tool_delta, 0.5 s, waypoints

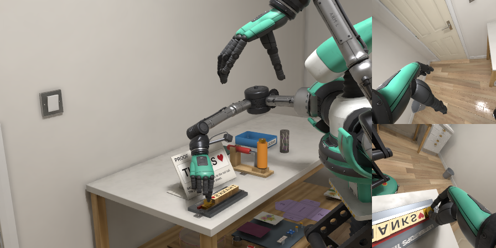R 47 600 1345, 0 100 1, 9 1 -100, 1, tips 15 35 124, 16 58 125, 6 44 74, -10 40 66, -21 39 59. L 131 142 915, -1 100 0, 100 1 -4, 96, tips 15 12 123, 21 -106 124, 4 -106 125, -13 -107 122, -28 -104 102. Base. Camera 652, -1 25 97, 100 4 0

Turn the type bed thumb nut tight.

R500500508500500566499t500501500i500500500m500500500r500500500l500500501 L499501500499500500500 B500500500
